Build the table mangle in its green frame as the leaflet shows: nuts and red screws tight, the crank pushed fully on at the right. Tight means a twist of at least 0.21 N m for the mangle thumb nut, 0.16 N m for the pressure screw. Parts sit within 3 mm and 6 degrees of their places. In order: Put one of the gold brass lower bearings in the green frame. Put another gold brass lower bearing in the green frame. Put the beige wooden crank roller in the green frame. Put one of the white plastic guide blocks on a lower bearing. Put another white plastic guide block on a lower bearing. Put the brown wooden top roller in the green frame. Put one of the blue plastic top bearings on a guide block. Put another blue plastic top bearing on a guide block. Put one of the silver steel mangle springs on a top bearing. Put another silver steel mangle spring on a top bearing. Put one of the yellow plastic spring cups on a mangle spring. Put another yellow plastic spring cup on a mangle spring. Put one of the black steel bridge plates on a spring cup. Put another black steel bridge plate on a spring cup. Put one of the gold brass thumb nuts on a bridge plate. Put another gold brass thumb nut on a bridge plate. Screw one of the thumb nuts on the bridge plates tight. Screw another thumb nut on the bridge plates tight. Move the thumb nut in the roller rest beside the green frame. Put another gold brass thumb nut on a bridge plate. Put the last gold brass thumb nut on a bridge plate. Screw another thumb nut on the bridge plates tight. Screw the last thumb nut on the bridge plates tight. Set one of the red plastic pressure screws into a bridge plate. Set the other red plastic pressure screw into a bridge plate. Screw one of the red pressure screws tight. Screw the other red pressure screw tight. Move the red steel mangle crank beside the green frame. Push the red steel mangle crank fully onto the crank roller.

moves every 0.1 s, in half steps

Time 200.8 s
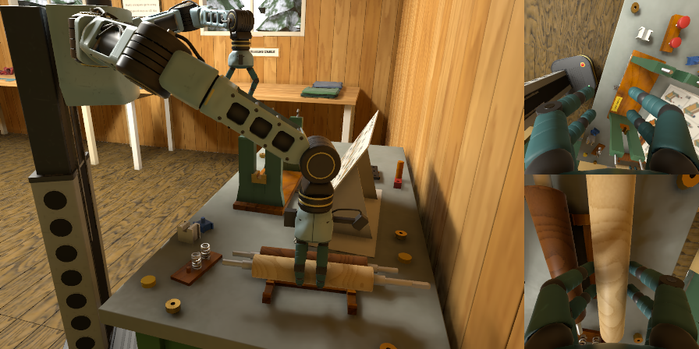C521 R521605398500600500480500402038t519473630i519527631m481527631r481473631e453511405 L482547566500600500600500502044t519530631i519469631m481469631r481530631e430487622

R497350520501526502500
R495346540501534502500
R492350559501538502500e476460486
R491364581501542502500
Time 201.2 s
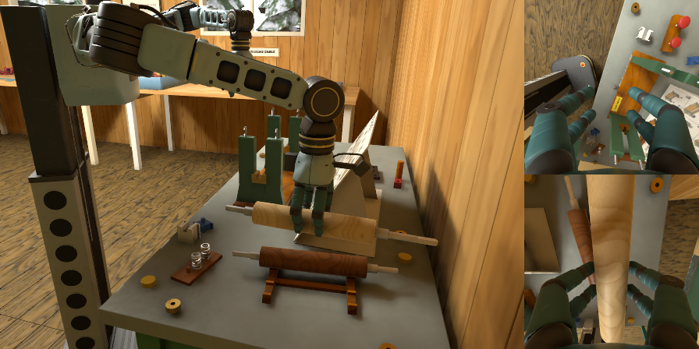C521 R521577404500600500462501407037t519473630i519527631m481527631r481473631e445504399 L482547566500600500600500502044t519530631i519469631m481469631r481530631e430487622

R489378603501544502500
R486398622501546502500t500516495r500525491
R485416637501548502500m500474490
R484436647501548502500
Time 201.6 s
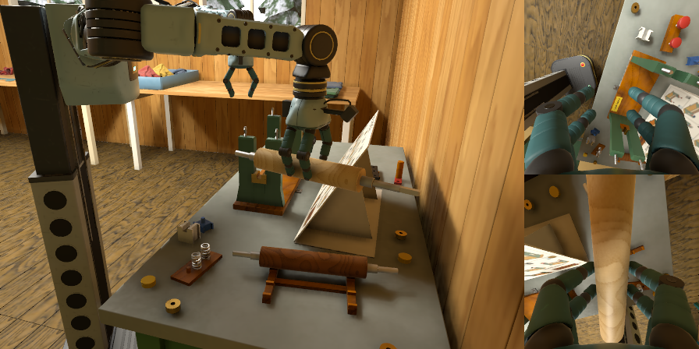C521 R519561420500600500442501418038t519473630i519527631m481527631r481473631e445499399 L482547566500600500600500502044t519530631i519469631m481469631r481530631e430486622

R483452654501550502500e548468537
R484460658501550502500e556464546
R484466658503552501500e561462555
R482466659503552501500e564462565
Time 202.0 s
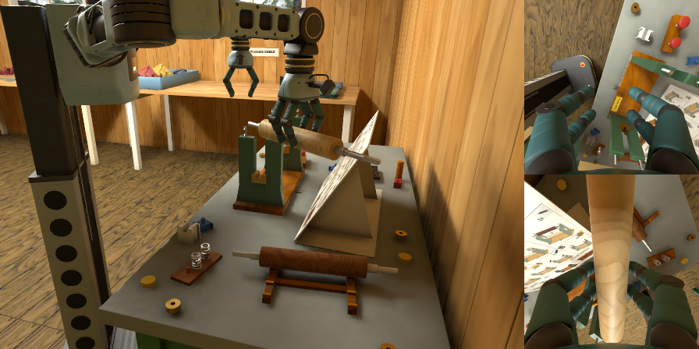C521 R517552449500600500419500442038t519473630i519527631m481527631r481473631e453494405 L482547566500600500600500502044t519530631i519469631m481469631r481530631e430486622

R482468659502552499500e568464576
R483466661502550499500e567462586
R483468661503550501500e566462596
R483468661503550501500e564464609
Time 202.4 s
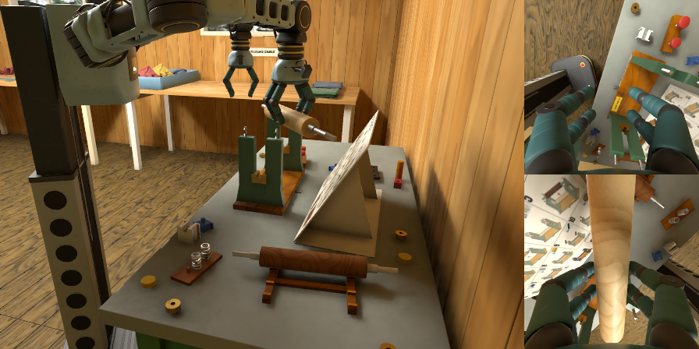C521 R515547476500600500405500468038t519473630i519527631m481527631r481473631e463488418 L482547566500600500600500502044t519530631i519469631m481469631r481530631e430486621

R482468659503550501500e557466617
R480470660502548499500e550470626
R481472662502546499500e542478632
R481482662502544499500e534484642
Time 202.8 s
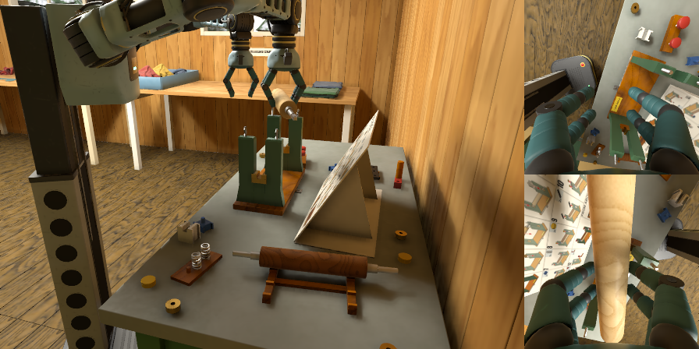C521 R512542503500600500400500496038t519473630i519527631m481527631r481473631e471482437 L482547566500600500600500502044t519530631i519469631m481469631r481530631e430486621

R481496662503542501500e526496648
R482520648503538501500e518510642
R484550626503534501500e512528624
R487580587502528499500e508538592
